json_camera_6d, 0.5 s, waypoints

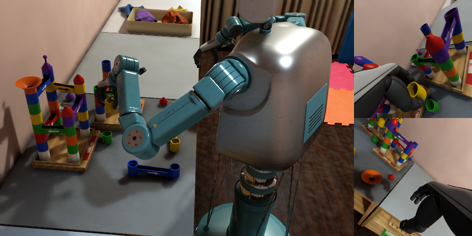R 137 -247 1716, -4 82 57, -99 -12 11, 57, tips 15 11 124, 21 82 126, 4 83 126. L -255 -54 1379, -4 83 56, 83 34 -44, 31, tips 15 -21 124, 21 -68 125, 4 -67 125. Base. Camera 1663, 4 -82 -57
{"right": {"position": [0.137, -0.247, 1.716], "rotation": [-0.157, 0.556, -0.816, -0.987, -0.124, 0.105], "gripper": 0.057, "thumb": [0.015, 0.011, 0.124], "index": [0.021, 0.082, 0.126], "middle": [0.004, 0.083, 0.126]}, "left": {"position": [-0.255, -0.054, 1.379], "rotation": [0.554, -0.448, 0.702, 0.832, 0.339, -0.439], "gripper": 0.031, "thumb": [0.015, -0.021, 0.124], "index": [0.021, -0.068, 0.125], "middle": [0.004, -0.067, 0.125]}, "base": [0.000, 0.000, 0.000]}

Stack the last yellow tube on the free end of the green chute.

{"right": {"position": [0.137, -0.247, 1.716], "rotation": [-0.157, 0.555, -0.817, -0.987, -0.124, 0.105], "gripper": 0.057, "thumb": [0.015, 0.010, 0.124], "index": [0.021, 0.082, 0.126], "middle": [0.004, 0.083, 0.126]}, "left": {"position": [-0.303, -0.148, 1.418], "rotation": [0.551, -0.452, 0.701, 0.833, 0.345, -0.432], "gripper": 0.017, "thumb": [0.016, -0.033, 0.122], "index": [0.021, -0.061, 0.123], "middle": [0.004, -0.064, 0.124]}, "base": [0.000, 0.000, 0.000]}
